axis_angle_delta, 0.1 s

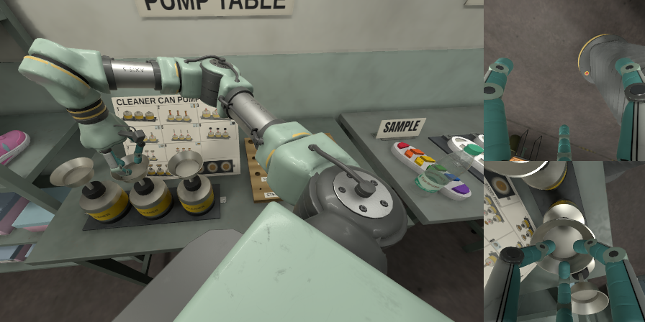R 509 -104 209, 0 0 -100, 7 100 0, 30, tips 0 -23 147, 20 11 147, -20 12 147. L 301 384 188, 0 0 -100, 33 -95 0, 142, tips 0 82 147, 71 -41 147, -71 -41 147. Base. Head -50 48. Camera 76 -59 568, 43 -52 -74, -77 -64 0

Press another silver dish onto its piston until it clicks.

right position: 0.0 0.0 -2.1; rotation: -0.32 0.95 -0.01 0.2; gripper: 3.1; thumb: 0.0 -0.1 0.0; index: 0.1 0.1 0.0; middle: 0.0 0.1 0.0
left position: 0.0 0.0 0.0; rotation: 0.62 0.78 -0.05 0.1
base: 0.0 0.0 0.0
